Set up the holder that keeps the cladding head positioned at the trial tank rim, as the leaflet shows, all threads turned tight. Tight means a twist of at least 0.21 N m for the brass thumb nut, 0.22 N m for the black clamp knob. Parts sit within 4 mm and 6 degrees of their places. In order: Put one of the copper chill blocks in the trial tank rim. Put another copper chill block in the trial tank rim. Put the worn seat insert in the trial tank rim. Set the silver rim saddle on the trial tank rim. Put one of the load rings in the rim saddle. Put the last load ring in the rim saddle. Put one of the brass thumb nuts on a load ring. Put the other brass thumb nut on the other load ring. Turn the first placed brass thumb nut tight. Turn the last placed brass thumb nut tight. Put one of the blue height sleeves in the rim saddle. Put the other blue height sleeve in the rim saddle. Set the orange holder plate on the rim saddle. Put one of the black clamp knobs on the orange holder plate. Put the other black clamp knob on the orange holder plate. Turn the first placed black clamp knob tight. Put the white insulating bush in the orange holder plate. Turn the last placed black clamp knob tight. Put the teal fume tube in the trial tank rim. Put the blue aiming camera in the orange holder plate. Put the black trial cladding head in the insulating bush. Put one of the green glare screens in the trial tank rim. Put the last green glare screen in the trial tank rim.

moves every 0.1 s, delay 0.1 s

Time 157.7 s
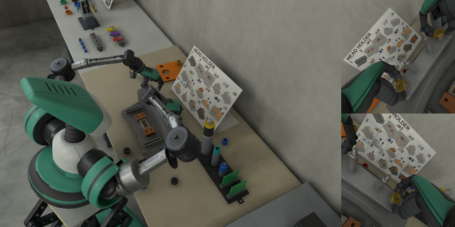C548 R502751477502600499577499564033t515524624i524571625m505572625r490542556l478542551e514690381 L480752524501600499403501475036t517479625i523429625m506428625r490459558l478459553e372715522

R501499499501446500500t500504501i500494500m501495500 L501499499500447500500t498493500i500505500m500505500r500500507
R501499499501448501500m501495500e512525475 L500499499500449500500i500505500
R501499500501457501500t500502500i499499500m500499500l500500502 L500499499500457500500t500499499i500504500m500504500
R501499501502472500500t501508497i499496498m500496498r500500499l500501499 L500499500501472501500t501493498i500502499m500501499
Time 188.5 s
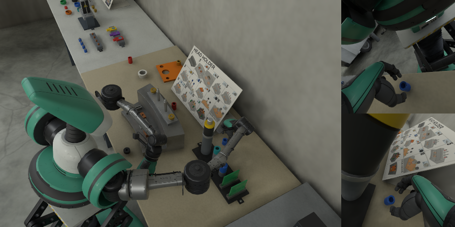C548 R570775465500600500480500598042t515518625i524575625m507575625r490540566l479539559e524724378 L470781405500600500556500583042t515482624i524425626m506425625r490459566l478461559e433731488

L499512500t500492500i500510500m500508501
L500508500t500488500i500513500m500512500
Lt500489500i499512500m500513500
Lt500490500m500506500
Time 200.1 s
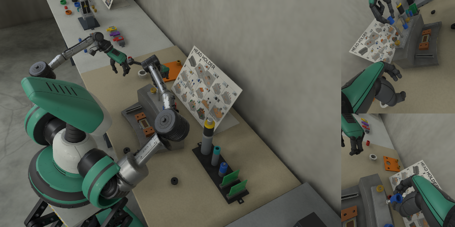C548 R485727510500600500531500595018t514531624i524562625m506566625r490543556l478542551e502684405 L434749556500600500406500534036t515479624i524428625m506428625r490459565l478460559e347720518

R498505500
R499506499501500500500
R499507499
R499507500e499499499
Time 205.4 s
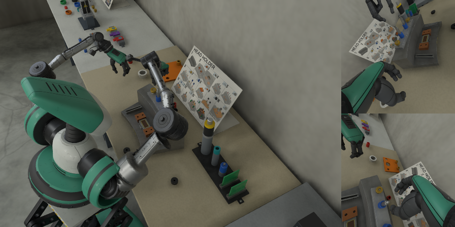C548 R485723510500600500531500595036t515521624i524572625m506572625r490540566l478539560e501683405 L434749556500600500406500534036t515479624i524428625m506428625r490459565l478460559e347720519

B507523484
B511535474
B514546467
B517554460
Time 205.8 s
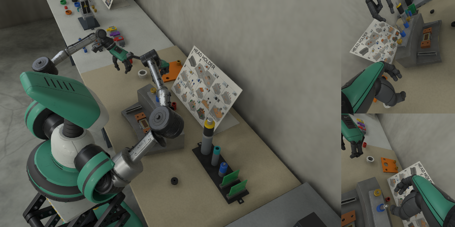C548 R485723516500600500537500593036t515521624i524572625m506572625r490540566l478539560e495683410 L438749565500600500408500540036t515479624i524428625m506428625r490459565l478460559e349720533

B519560455
B521564452
B521566452
B521565453
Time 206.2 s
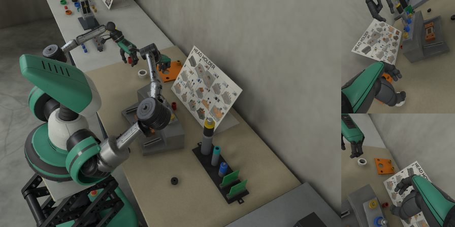C548 R488723527500600500548500587036t515521624i524572625m506572625r490540566l478539560e484683420 L447749582500600500414500551036t515479624i524428625m506428625r490459565l478460559e355719562

B520561456
B518554460
R501499498 B514545466
B510535474
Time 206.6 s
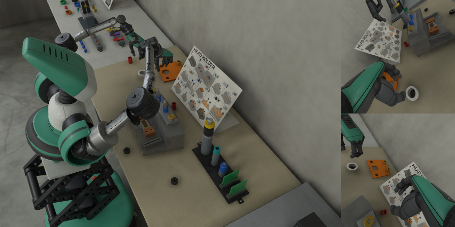C548 R491723537500600500558500581036t515521624i524572625m506572625r490540566l478539560e476683431 L457750596500600500420500561036t515479624i524428625m506428625r490459565l478460559e363720586

B507523484
B503511493
hold
hold
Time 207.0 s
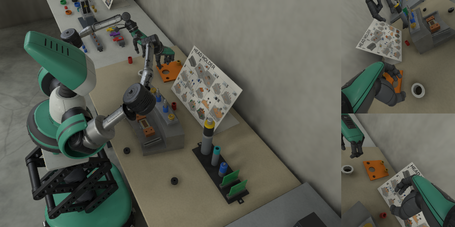C548 R492723539500600500560500580036t515521624i524572625m506572625r490540566l478539560e473683434 L460750600500600500422500563036t515479624i524428625m506428625r490459565l478460559e365720592

hold
hold
hold
hold
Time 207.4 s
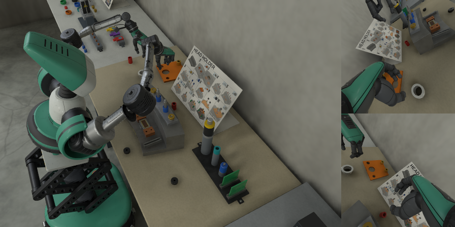C548 R492723539500600500560500580036t515521624i524572625m506572625r490540566l478539560e473683434 L460749599500600500422500563036t515479624i524428625m506428625r490459565l478460559e365720592

hold
R500500499 L500500499
R500508501e516528503 L501507500e504519502
R501519501499500501500e530559508 L501518501500500501500e509541504
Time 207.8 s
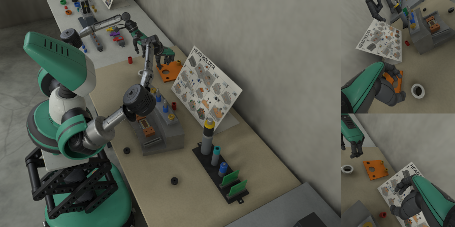C548 R492723539501600500560499580036t515521624i524572625m506572625r490540566l478539560e475685434 L460750599501600500422500563036t515479624i524428625m506428625r490459565l478460559e366721592

R504530501e535580513 L502529501e511557505
R504530501e529579516 L503528501e511557504
R501524500e522573518 L500523500e511553503
R497514498e515563520 L498513499e512547503
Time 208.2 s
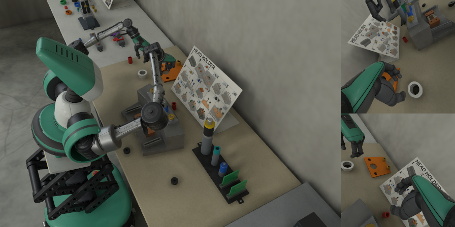C548 R494735540499600500560501580036t515521624i524572625m506572625r490540566l478539560e487716440 L461762599499600500422500563036t515479624i524428625m506428625r490459565l478460559e370744594

R495504498500500499500e508550521 L497503499e513537501
R497498499e503529515 L498497499e511523499
Re499509507 Le504506499
hold
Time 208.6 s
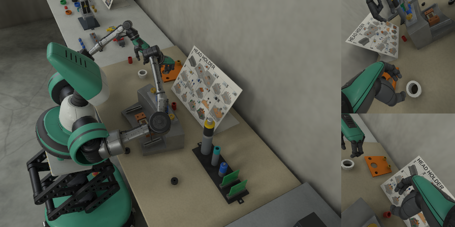C548 R493736539500600500561500580036t515521624i524572625m506572625r490540566l478539560e490730446 L460762599500600500422500563036t515479624i524428625m506428625r490459565l478460559e374754594

L499500499500500500500
L501501500
R500501500 L501501501500499500500t500504500i499496500m500496500
L503501501500495500500t500510500i499490500m500490500
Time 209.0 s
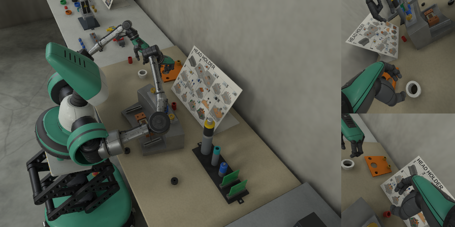C548 R492736539500600500561500580036t515521624i524572625m506572625r490540566l478539560e490730446 L460762599500600500422500562037t515479624i524427625m506427625r490459565l478460559e374754594

L504501502501490500500t500515500i500486500m500486500
L507502504501484500500t500514500i500487500m500487500
L509503506500479500500
L511504507500474499500m500496500
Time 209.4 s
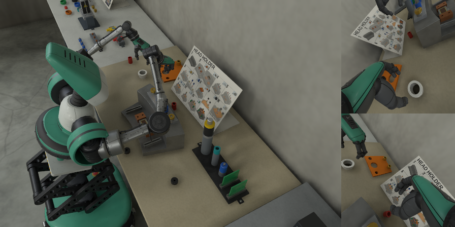C548 R492736539500600500560500580036t515521624i524572625m506572625r490540566l478539560e490730446 L462763601500600500411500545068t515495624i524412625m506412625r490459565l478460559e372754594

L513505508500469499500
L515505509501464500500
L517506510500460500500
L518506511501458499500
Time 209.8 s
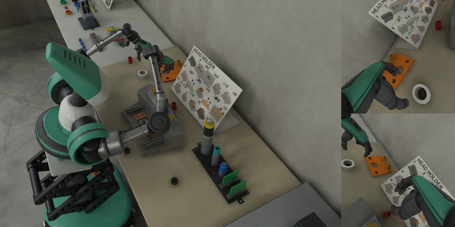C548 R492736539500600500560500580036t515521624i524572625m506572625r490540566l478539560e490730446 L468765604499600500400499499071t515496624i523411625m507410625r490459565l478460559e370754594

L519507511501458499500
L519506511501458500500
L518506511500458500500
L518506511501458500500
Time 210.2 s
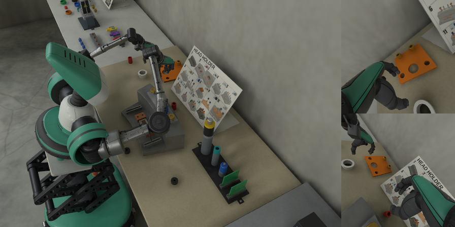C548 R492736539500600500561500580036t515521624i524572625m506572625r490540566l478539560e490730446 L476768609500600499417499444071t515496624i523411625m507410625r490459565l478460559e378755594

L518506511501458500500
L519506511501457500500e543498491
L518507511501457501500
L517507510501458501500
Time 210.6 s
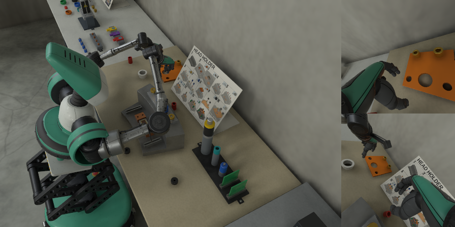C548 R492736539500600500560500580036t515521624i524572625m506572625r490540566l478539560e490730446 L483770614500600499463500407071t515496624i523411625m507410625r490459565l478460559e394755590

L516508509501461501500
L514509507501465501500
L511509506501470501500
L508508504501475501500
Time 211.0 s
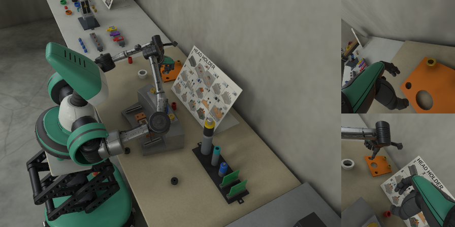C548 R492736539500600500560500580036t515521624i524572625m506572625r490540566l478539560e490730446 L489774617500600500511500401071t515496624i523411625m507410625r490459565l478460559e411753582

L505508503500480500500
L503508502500488500500
L502509501500494500500
L501505501
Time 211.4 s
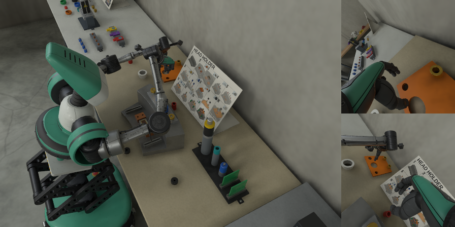C548 R492736539500600500560500580036t515521624i524572625m506572625r490540566l478539560e490730446 L491777618500600500530500405071t515496624i523411625m507410625r490459565l478460559e417752577

hold
hold
L500504499
L500509499500499500500
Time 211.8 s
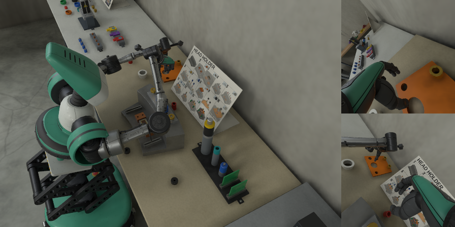C548 R492736539500600500560500580036t515521624i524572625m506572625r490540566l478539560e490730446 L491778618500600500531500405071t515496624i523411625m507410625r490459565l478460559e418752577

L501515500
L501518500
L500518500501500500500
L500515500t500496500i500503500m500503500
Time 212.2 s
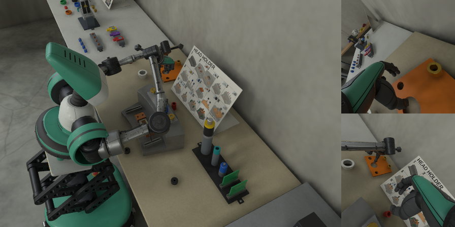C548 R492736539500600500560500580036t515521624i524572625m506572625r490540566l478539560e490730446 L491785618499600500532500405071t515496624i523411625m507410625r490459565l478460559e417755576

L500511500t500491500i500509500m500508500e497503502
L500508499t500487500i500512500m500512500e497501502
L499504500t500498500i500501500m500501500e498501501
Lt501489499i500504500m500503499r500500499l501500499
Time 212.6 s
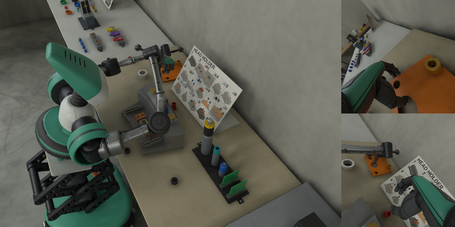C548 R492736539500600500560500580036t515521624i524572625m506572625r490540566l478539560e490730446 L491789618500600501532501405058t515490624i524418625m507417626r490459565l478460559e417756577

Lt502474496i499511499m499510497r500500497l501500498
Lt503462491i499518497m499517495l501500497
L500500500m499517496r500500497
Lt503462490i498521497m500519496r500500497l501500498
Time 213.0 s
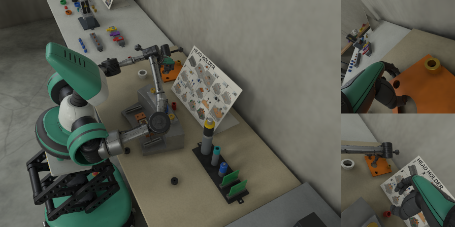C548 R492736539500600500560500580036t515521624i524572625m506572625r490540566l478539560e490730446 L492789618500600500532500405055t515488624i524418625m506418625r490459562l479460557e417756577

L500499501500502500500l501500498
L500499503500505500500r500500497l500500498
L500499505500508500500t503464491i499519497m500517496l500500498
L500499507500511500500t502466492i499518497m500516496r500499497l500500498
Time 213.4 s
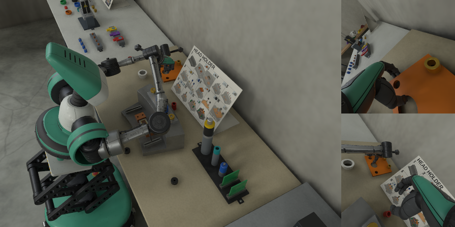C548 R492736539500600500560500580036t515521624i524572625m506572625r490540566l478539560e490730446 L492789619500600500526500403054t516488624i523419625m506419625r490460559l479460554e415757578

L501499508500514500500t501468493i499517498m500515497l500499498
L501499509500517500500t499469494i499516498m500513497r500499498l500499498
L502499509500519499500t498470494i499515498r500499498
L502499509500520499500t496471494m500512497l500499499
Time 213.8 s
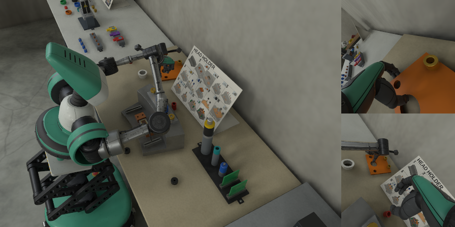C548 R492736539500600500560500580036t515521624i524572625m506572625r490540566l478539560e490730446 L492789622500600500505500400055t519488624i523418625m506419625r490458557l478459552e411758581

L503499508500520500500t494471494i500515498m500511498r499499499
L503499508501520500500
L504499506500520500500t493469494i500517498m500513498r500499500
L504499506500520499500
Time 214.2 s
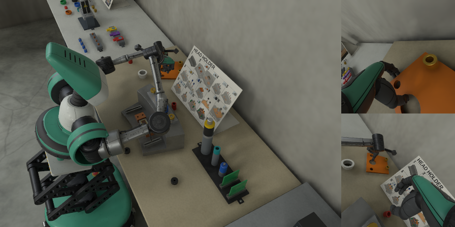C548 R492736539500600500560500580036t515521624i524572625m506572625r490540566l478539560e490730446 L494789625500600500479500402055t519488624i523418625m506419625r490458556l478459551e406758584

L505499505500521499500t492469493m500513497
L505499505500521499500e489498506
L505499504500521500500
L505499504500520500500t492467492i500518497m501514496
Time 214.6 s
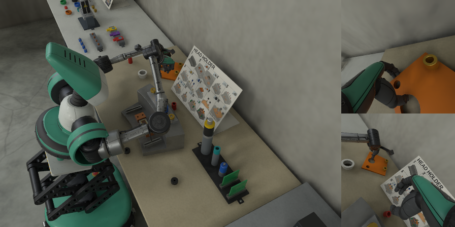C548 R492736539500600500560500580036t515521624i524572625m506572625r490540566l478539560e490730446 L496789627500600500454500411055t517488625i523418625m506419625r490457556l478459551e403758586

L505499503500520500500
L505499502500520499500
L505499501500521499500
L505499500500521499500
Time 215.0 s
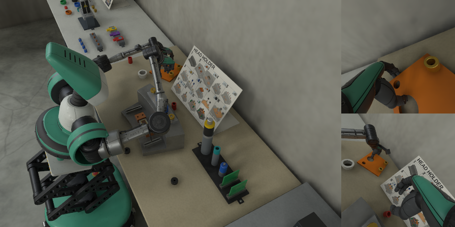C548 R492736539500600500560500580036t515521624i524572625m506572625r490540566l478539560e490730446 L498789628500600500432500427054t516488624i524418625m507418625r490457556l478459551e401758586

L505499500500521500500
L504499499500520500500t494468493m500515497
L504499498500520500500
L504499497500519499500
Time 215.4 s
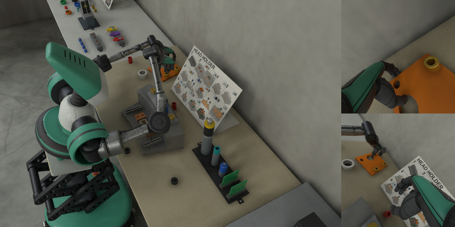C548 R492736539500600500560500580036t515521624i524572625m506572625r490540566l478539560e490730446 L500789628500600500415500447055t515488625i524418625m507418625r490457556l478459551e402757586

L503499497500517500500
L502499497500514500500t495469493i500516498
L502499498500511500500
L501499499500508499500t497477496i499512499m500511498
